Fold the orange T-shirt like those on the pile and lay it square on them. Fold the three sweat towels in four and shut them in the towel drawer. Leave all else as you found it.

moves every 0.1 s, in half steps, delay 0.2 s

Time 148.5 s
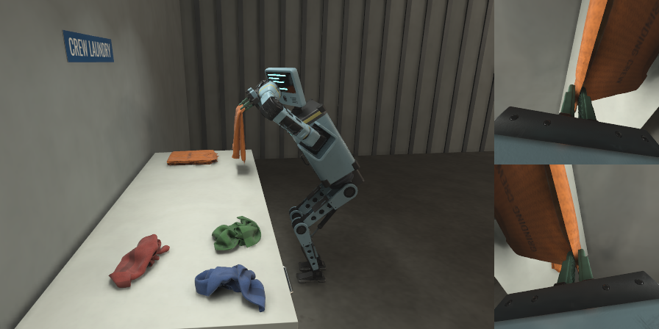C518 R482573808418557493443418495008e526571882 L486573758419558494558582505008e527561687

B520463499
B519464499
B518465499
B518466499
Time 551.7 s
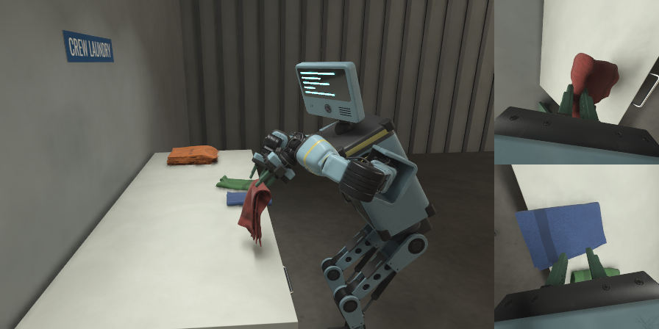C518 R505650658455588487411454495036e566617731 L508613534429571495571571504013e577582466

hold
hold
hold
hold
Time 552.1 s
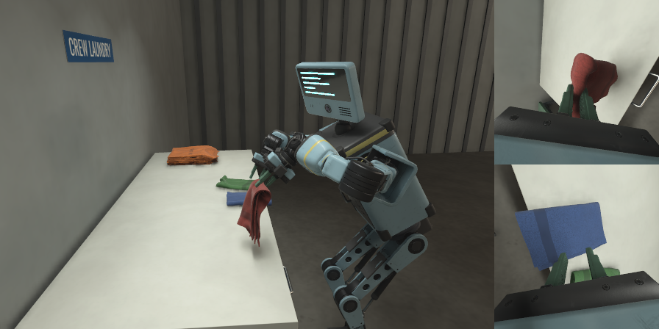C518 R505650658455588487411454495036e566617731 L508613534429571495571571504013e577582466

hold
hold
hold
hold
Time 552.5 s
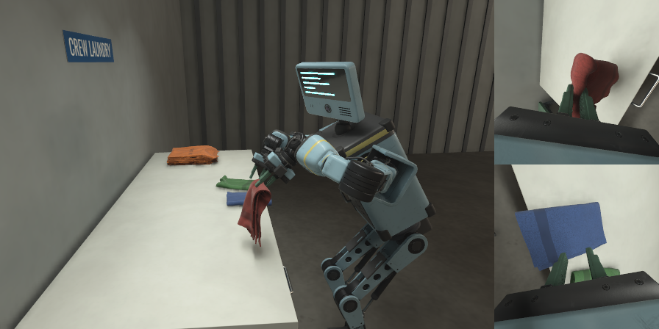C518 R505650658455588487411454495036e566617731 L508613534429571495571571504013e577582466

hold
hold
hold
hold
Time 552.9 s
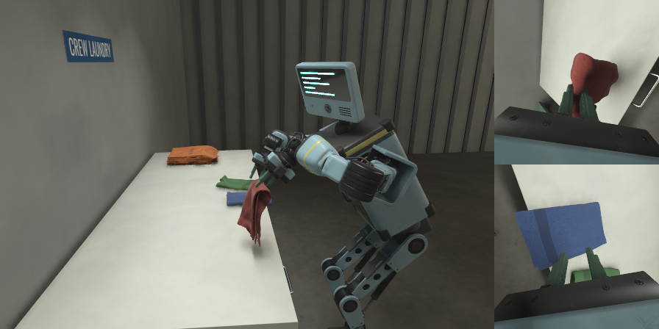C518 R505650658455588487411454495036e566617731 L508613534429571495571571504013e577582466

hold
B499501500
B497503500
B495506500
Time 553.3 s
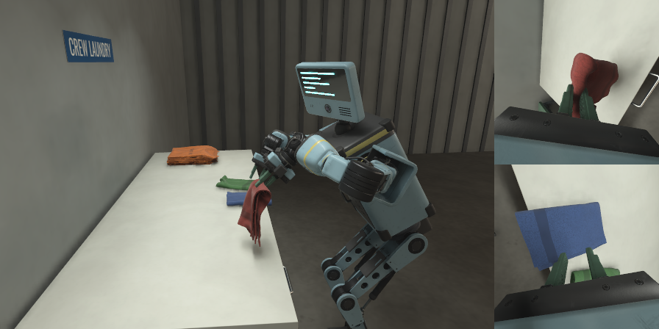C518 R505650658455588487411454495036e566617731 L508613534429571495571571504013e578582466

B492510500
B488514500
B485517500
B483519500
